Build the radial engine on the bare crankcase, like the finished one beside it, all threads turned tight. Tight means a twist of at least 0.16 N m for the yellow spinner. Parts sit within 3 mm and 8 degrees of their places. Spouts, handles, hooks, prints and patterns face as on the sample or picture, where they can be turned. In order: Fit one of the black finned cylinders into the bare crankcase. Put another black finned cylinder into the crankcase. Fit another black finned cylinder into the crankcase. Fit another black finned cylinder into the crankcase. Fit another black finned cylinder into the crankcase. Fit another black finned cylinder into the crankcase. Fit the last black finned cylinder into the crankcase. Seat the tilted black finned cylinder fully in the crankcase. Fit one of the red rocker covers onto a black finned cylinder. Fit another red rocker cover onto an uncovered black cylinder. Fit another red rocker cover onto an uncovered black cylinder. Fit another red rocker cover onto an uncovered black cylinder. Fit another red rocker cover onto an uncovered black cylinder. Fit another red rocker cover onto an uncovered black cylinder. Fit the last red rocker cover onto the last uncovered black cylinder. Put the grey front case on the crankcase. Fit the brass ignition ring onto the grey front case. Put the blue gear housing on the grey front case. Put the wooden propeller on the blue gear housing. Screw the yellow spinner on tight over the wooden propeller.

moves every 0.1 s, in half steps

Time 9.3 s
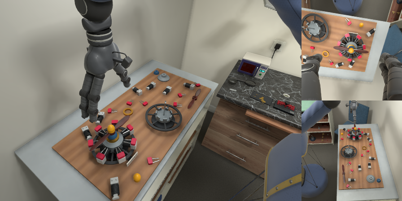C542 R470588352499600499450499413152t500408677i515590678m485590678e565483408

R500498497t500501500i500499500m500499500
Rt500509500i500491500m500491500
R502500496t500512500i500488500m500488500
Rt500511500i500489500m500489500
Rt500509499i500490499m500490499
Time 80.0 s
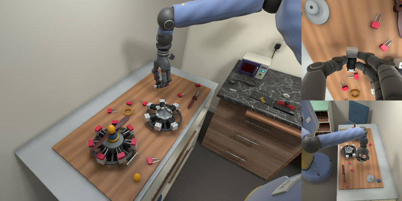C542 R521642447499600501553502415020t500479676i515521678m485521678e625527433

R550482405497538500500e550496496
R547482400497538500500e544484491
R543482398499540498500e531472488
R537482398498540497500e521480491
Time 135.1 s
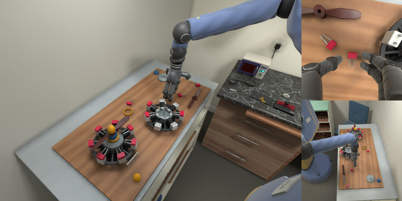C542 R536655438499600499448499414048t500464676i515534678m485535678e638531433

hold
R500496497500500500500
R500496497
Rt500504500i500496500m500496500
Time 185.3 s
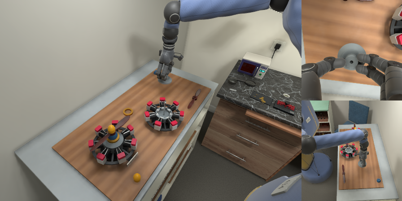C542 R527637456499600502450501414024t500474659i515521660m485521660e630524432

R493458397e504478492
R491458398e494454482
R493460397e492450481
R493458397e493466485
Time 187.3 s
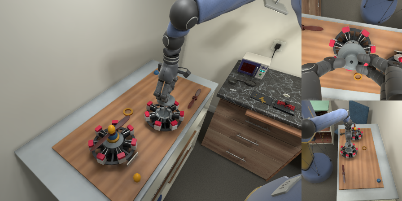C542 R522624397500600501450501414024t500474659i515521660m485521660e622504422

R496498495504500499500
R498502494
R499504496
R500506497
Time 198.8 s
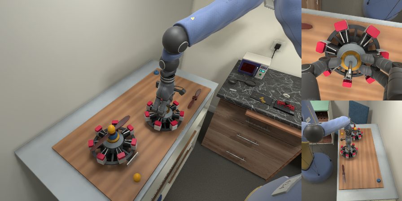C542 R522645397501600504450504414044t500463660i515530659m485530660e612515428

R500486497t500496506i500504500m500504500
R499478498t500497505i500507505m500507505
R491464512t500500501e512484493
R483456531t500501498e514480492
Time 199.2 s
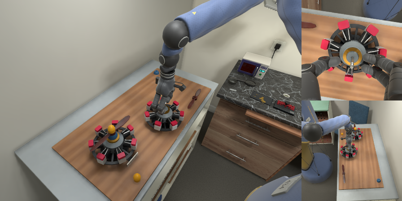C542 R520640399501600504450504414054t500461665i515537664m485537664e614512427

R468472560e502496499
R457496584498500501500e488512504
R450514595e478520507
R450516595e471522508
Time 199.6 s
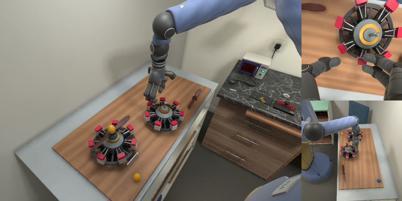C542 R511640418501600502450502414053t500461663i515537664m485537664e612513426

R454516594e468524507
R458514596501500502500e468524507
R465514598e468526507
R470516602e469526506
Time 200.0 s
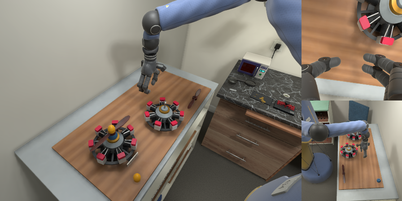C542 R503643440501600501450502414053t500461663i515537664m485537664e604517428

R479518603501500502500e473532508
R488518605e484554518
R498516605e489554519
R508518605501500502500e487542513
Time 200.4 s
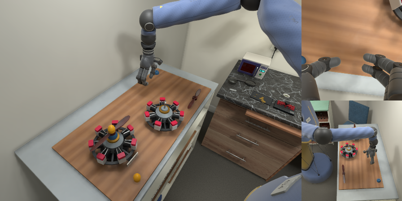C542 R501648463500600501450501414053t500461663i515537664m485537664e600525430

R517516603e486532508
R524514603e488530507
R533516601501500502500e488530507
R536514601e489544511
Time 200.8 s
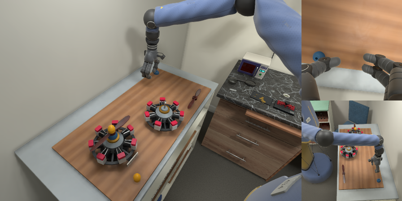C542 R508652486500600500450499413053t500461663i515537664m485537664e598530432

R539514599e487552513
R539516596e477550510
R535516584
R527512568
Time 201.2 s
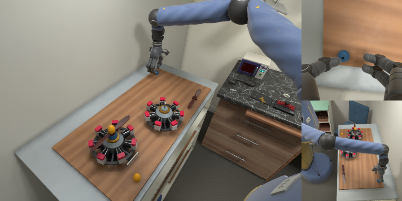C542 R516656507499600500450499414053t500461663i515537664m485537664e595539433

R516512541
R508510519
R504506505500500500500
R502500499500500500500
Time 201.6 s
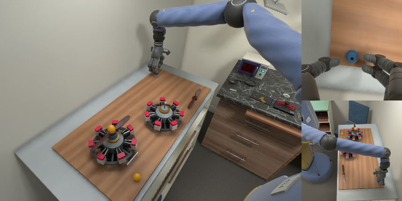C542 R517658511499600499450499413053t500461663i515537664m485537664e593543434

hold
hold
R499506496t500502497i500497496m500497496
R499514496t500503500i500498500m500499500
R502522496t500508498i500495499m500495499
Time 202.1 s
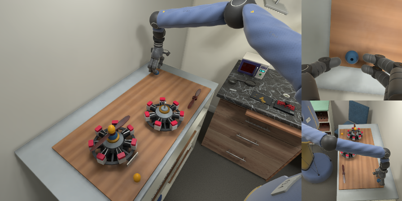C542 R517660511499600500450499413050t500463661i515535662m485535662e592544434

R500524497t500502498i500501500m500501500
R500520497t500503500i500496498m500496498e491538505
R499510496t500507498i500493496m500493496e495532504
Rt500498499i500500498m500500498e494524502
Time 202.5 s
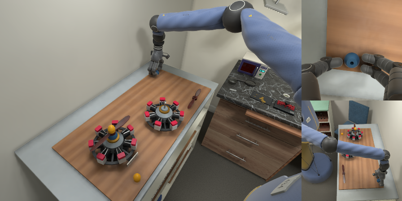C542 R517665511499600500450500413041t500468661i515532661m485532661e593548435

R500496497t500502497i500498498m500498498
Rt500494499i500504500m500504500
Rt500497500
Rt500504500i500496500m500496500
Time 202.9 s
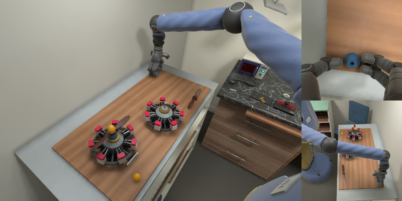C542 R517665511499600500450500413044t500466658i515532660m485532660e593549435

Rt500507500i500495500m500495500
Rt500505500
Rt500504500i500495500m500495500
Ri500495500m500495500
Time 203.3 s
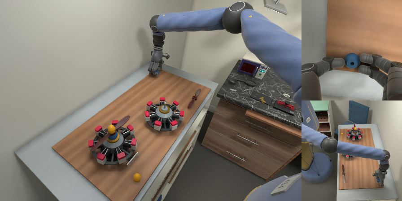C542 R517665511499600500450500413033t500472658i515527660m485527660e593549435

Rm500495500
Rt500498500i500501500m500495500
Rt500500499i500499499m500499499
Rt500503498i500497498m500498498
Ri500497499
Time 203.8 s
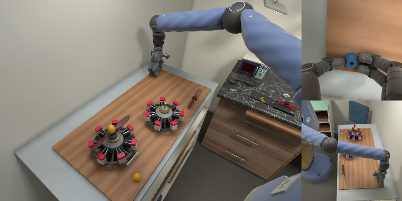C542 R517665511499600500450500413031t500472658i515525660m485524660e593549435

Rt500502500i500499500m500500499
Rt500503499i500497499m500498499
Rt500504499
Ri500496499m500497500
hold
hold
Rt500504498m500497499
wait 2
R500496497t500505498
R500494497i500495498
Rm500496498
R501492494
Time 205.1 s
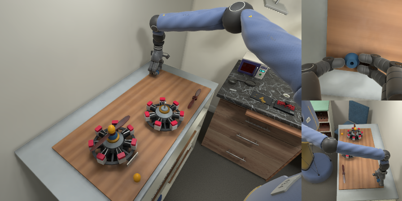C542 R517665511499600500450500413030t500472659i515525660m485524660e593549435

R501486494
R499476493
R502464476500498500500
R503454452500496500500
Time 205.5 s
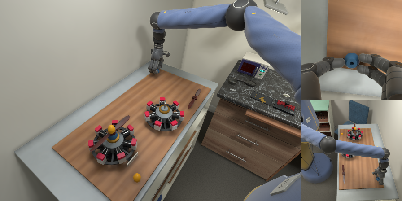C542 R517659508499600500451500413030t500472659i515525660m485524660e596546435

R505454425500492500500
R505456405500486500500t500506498e553462499
R506462397500484500500e547464499
R504464395499484498500
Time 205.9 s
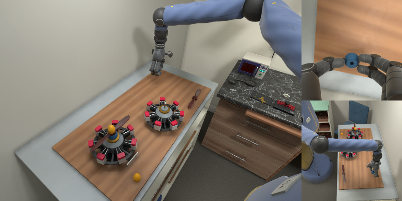C542 R518651488499600501459501409030t500472659i515525660m485524660e609536435

R504466395497484500500
R504466395497482500500
R507466395497482500500
R504466395497484500500e523478494
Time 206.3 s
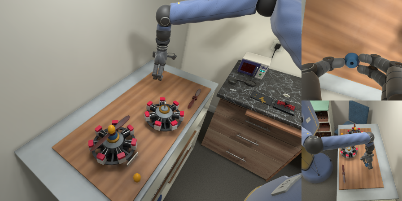C542 R519644466499600501472501404030t500472659i515525660m485524660e620531434

R503466394497484500500
R503466396499482498500
R504466395499482498500
R504466395496484498500e509480493
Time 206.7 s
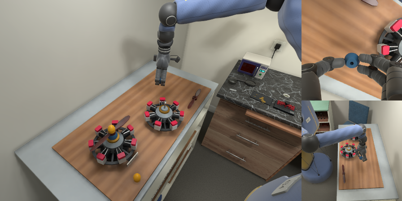C542 R520638446499600502483502402030t500472659i515525660m485524660e625525432

R504468395496484498500e503460485
R503466396497484500500e498446478
R503466394499484498500e499456483
R505466392499482498500e496472488
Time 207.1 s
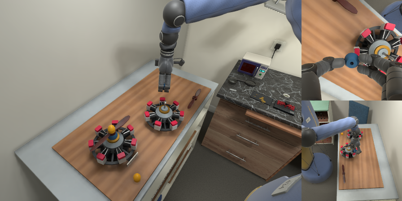C542 R521630421499600501496501400030t500472659i515525660m485524660e626515428

R504470395497482500500e495480491
R503474399497484500500e491482492
R503484409497488500500e485490494
R502496425497492500500e485496497
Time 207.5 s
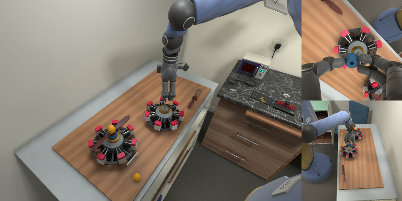C542 R522626401499600501507501400030t500472659i515525660m485524660e624510426

R502508453497494500500e488506501
R500514480
R498510494
R500504497499500498500
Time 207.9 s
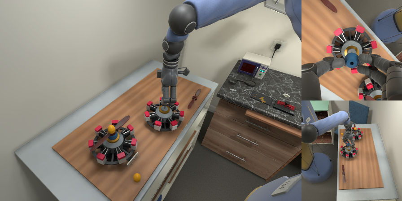C542 R522629397499600500509500400030t500472659i515525660m485524660e622511426

hold
R499496496
hold
hold
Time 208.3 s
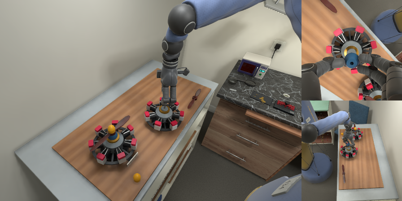C542 R522629397500600500509500400030t500472659i515525660m485524660e621511426

R499500498502500503500
R499502498504500505500
R500502497
R499502496
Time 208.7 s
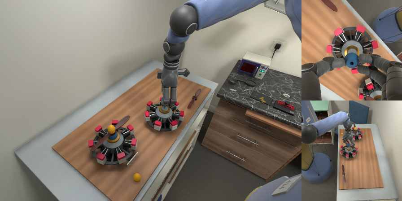C542 R522630397498600501509502400030t500472659i515525660m485524660e622511426

R499506496
R500506497
R500502497
hold
hold
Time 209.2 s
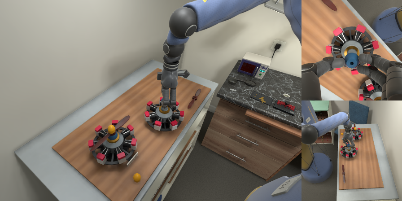C542 R522631397498600501509501400030t500472659i515525660m485524660e622512427

R500502497
R500506497
R500508497
R500508497
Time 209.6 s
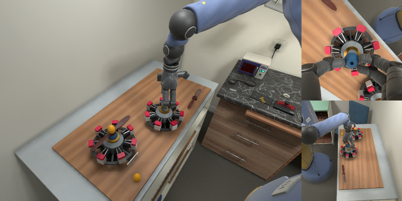C542 R522633397498600501509501400030t500472659i515525660m485524660e621513427

R500508497
R499506496
R499504496
hold
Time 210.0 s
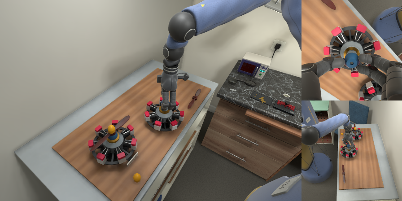C542 R522635397498600501509502400030t500472659i515525660m485524660e621514428

hold
hold
R499506498
R499518498
R500526497
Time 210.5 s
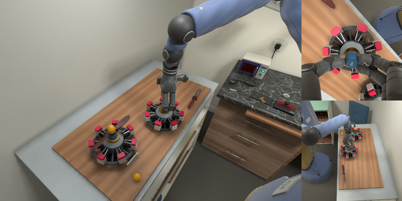C542 R522638397498600501509501400030t500472659i515525660m485524660e620516428

R500528497e498516507
R500522497
R500512497
hold
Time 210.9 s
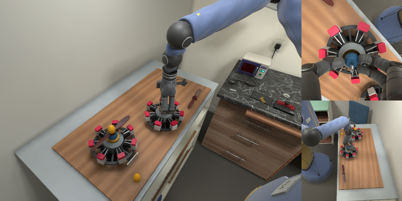C542 R522642397498600501509502400030t500472659i515525660m485524660e619518429

hold
Rt500504498m500497499
R499494496t500501500i500498500m500499500
Rt500499500i500501500m500501500
R500492497t500498500i500502500m500502500
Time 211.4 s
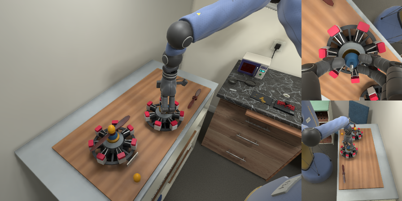C542 R522642397498600501509502400030t500472659i515525660m485524660e619518429

R500486497t500496500i500504500m500504500
R503478498t500495500i500506500m500507500
R518468506500496500500
R536464517500490500500
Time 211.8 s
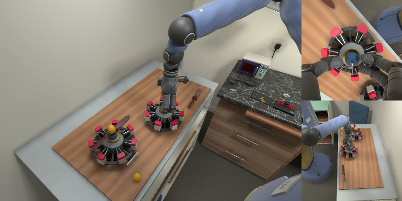C542 R523638398497600501510502401040t500467659i515530660m485530660e622516429

R557480531500480500500e578502500
R574502539499470498500e587514501
R577514544499464498500e591526503
R577520544500464497500e588532502
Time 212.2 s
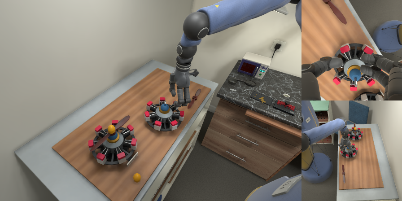C542 R538637406497600500530501405043t500466659i515531660m485532660e641518428

R573520547502464499500e583532499
R571522551502464499500e580534496
R567522557502466499500e573532493
R562522560500466497500
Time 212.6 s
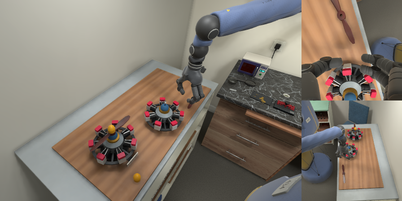C542 R554642418498600500554501416043t500466659i515531660m485532660e658525427

R558520564502464499500
R554522567502464499500
R552526566502464499500e545528493
R548532564503466498500e536524495
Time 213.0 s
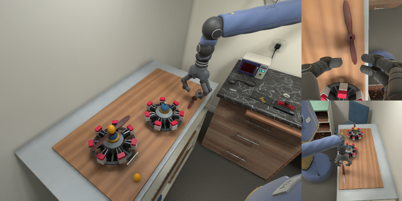C542 R566648433498600499575500434043t500466659i515531660m485532660e670532426

R538538552503470498500e524526499
R528542536502476499500e514526502
R515534519503486500500
R506522505
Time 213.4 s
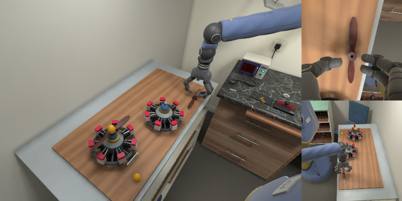C542 R573657442499600499586500448043t500466659i515531660m485532660e674536426

R500510497
R498500497502500499500
hold
hold
